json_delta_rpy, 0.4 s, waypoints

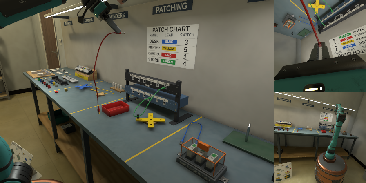R 275 -475 1307, 22 -64 -74, 94 33 0, 12. Base. Camera -508 -619 1284, 95 7 -31, 7 -100 0

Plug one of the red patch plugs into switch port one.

{"arm": {"position": {"x": 67.9, "y": 84.5, "z": 0.2}, "rotation": {"roll": 0.3, "pitch": -0.1, "yaw": 24.6}, "grip": 0.00}, "base": {"forward": 0.2, "left": -0.1, "turn_left": 0.0}}
